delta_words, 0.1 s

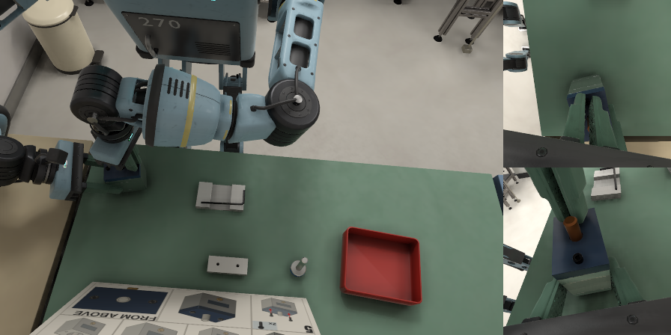R -259 709 337, 81 57 14, 17 0 -98, 48. L -210 654 346, 1 100 -2, -28 -1 -96, 7. Base. Camera 740, 5 89 46, 100 -5 0

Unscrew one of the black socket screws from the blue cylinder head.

R near 1 tipaway 0 close 10 L down 1 away 1 ccw 2 close 1
